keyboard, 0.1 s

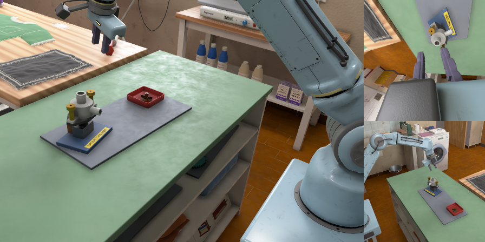R -190 304 866, -19 96 22, 69 29 -66, 30. Base. Camera 586, 4 52 85, 100 -9 0

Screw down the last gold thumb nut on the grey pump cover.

> d7 f7 s4 i1 q4
